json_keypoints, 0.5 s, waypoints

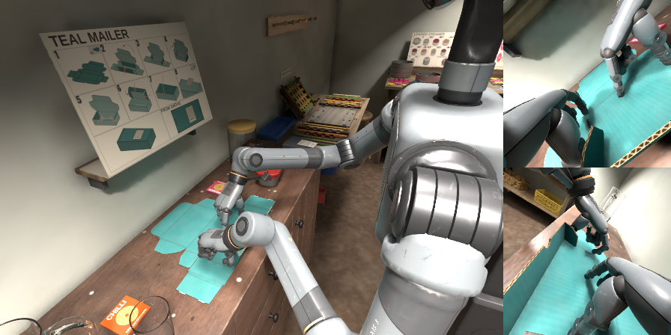R 534 -40 16, -4 2 -100, 25 97 1, 62, tips 15 -7 123, 28 97 126, 6 45 63, -14 43 57. L 511 105 15, 18 0 -98, -98 4 -18, 33, tips 16 -13 110, 27 -80 111, 6 -44 75, -13 -40 66. Base. Camera 155 559 626, 39 -78 -49, -90 -43 -4
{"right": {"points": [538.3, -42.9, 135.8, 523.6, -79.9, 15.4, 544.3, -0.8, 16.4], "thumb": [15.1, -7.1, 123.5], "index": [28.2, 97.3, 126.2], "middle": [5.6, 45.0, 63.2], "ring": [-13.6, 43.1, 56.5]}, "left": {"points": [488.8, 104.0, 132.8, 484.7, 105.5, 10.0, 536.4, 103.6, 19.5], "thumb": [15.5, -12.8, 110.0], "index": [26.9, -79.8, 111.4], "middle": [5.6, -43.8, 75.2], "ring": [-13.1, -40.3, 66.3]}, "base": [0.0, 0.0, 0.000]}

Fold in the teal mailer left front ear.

{"right": {"points": [538.0, -44.5, 118.7, 523.8, -75.4, -1.2, 540.5, -10.7, -1.2], "thumb": [16.6, 9.9, 126.4], "index": [27.2, 85.6, 128.1], "middle": [5.6, 44.5, 63.5], "ring": [-13.5, 43.2, 56.5]}, "left": {"points": [489.0, 58.6, 126.4, 478.6, 60.8, 4.1, 530.3, 59.1, 10.8], "thumb": [18.4, -12.7, 110.1], "index": [26.6, -79.8, 111.5], "middle": [5.6, -43.3, 75.2], "ring": [-13.3, -40.2, 66.4]}}
